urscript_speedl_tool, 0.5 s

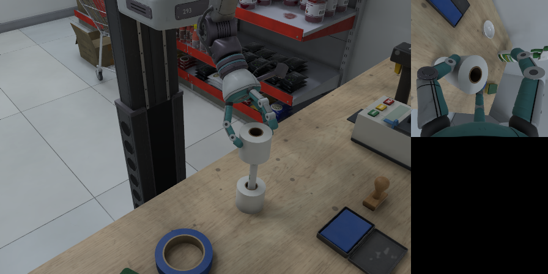R 102 417 555, 35 63 -69, -63 -39 -67, 80, tips 0 -41 123, 51 30 123, -35 20 126. Camera 627, 0 61 79, 100 0 0

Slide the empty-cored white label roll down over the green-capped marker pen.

speedl(in_tool([-0.020, -0.018, 0.024, -0.01, 0.03, -0.10]), a=5)
rq_move(115)
set_thumb([0.000, 0.000, 0.000])
set_index([0.000, 0.000, 0.000])
set_middle([0.000, 0.000, 0.000])
